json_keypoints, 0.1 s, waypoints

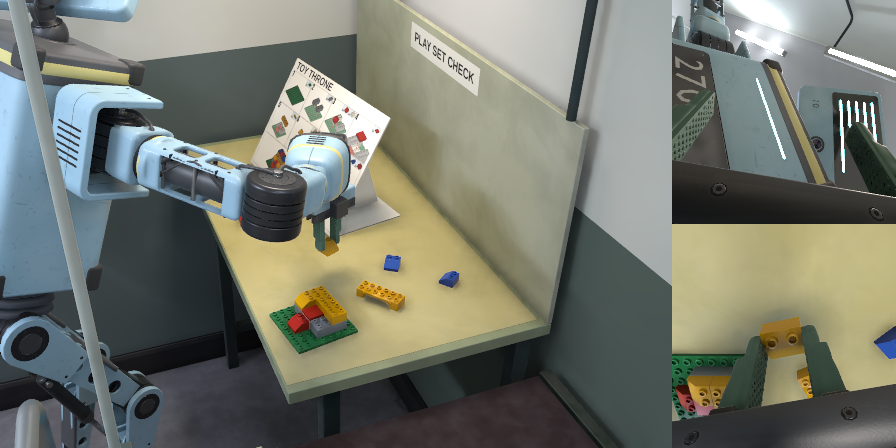R 384 -443 89, 0 0 -100, 100 -8 0, 30. L 233 109 240, -4 -82 57, 63 42 65, 110. Base. Camera -590 -1353 987, 62 57 -54, 67 -74 0
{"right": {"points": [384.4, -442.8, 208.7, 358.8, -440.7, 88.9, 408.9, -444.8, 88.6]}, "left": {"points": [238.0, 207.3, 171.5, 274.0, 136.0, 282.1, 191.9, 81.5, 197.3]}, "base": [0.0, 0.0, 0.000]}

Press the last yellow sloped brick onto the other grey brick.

{"right": {"points": [343.8, -477.3, 216.4, 334.6, -471.5, 96.5, 351.1, -482.9, 96.3]}, "left": {"points": [238.2, 207.1, 171.8, 274.1, 135.8, 282.4, 192.0, 81.3, 197.6]}, "base": [-0.1, 0.2, 0.000]}
